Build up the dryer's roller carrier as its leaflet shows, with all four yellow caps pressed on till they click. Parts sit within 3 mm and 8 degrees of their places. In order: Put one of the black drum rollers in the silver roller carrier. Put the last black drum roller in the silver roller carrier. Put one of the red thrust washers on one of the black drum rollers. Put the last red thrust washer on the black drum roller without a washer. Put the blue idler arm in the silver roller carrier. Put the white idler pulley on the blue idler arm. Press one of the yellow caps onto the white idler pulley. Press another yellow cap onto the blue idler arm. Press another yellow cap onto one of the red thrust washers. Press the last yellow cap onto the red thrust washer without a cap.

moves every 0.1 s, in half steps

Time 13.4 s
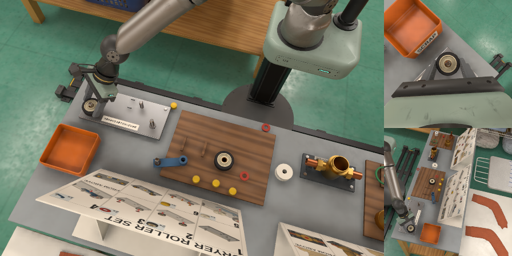C564 R427705362454584471446499584056e528609401

R500502500500500500510
hold
hold
R500488500
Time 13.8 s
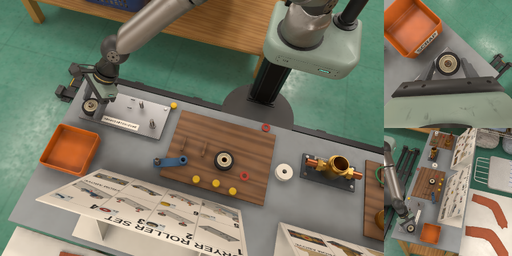C564 R427705362454584471446500584066e528609401

R500472500
R505450499500498500508
R515430495
R540438485501496498500
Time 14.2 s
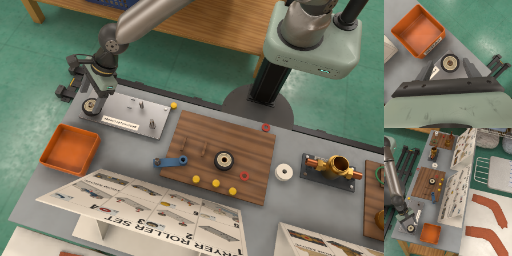C564 R430693361455584470445499583074e532603401

R574466470501490498500
R595490460502486497500
R603498458502486497500
R603502458502484497500
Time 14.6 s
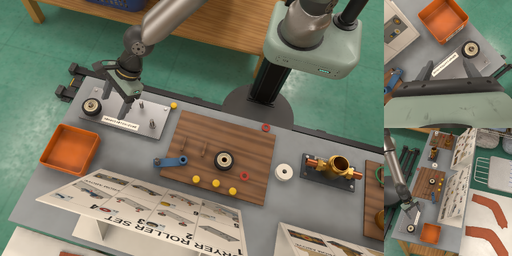C564 R451690353459585467436500577074e543591401

R603502458503482495500
R602502459503480495500
R604502456503478495500
R603500458505480496500
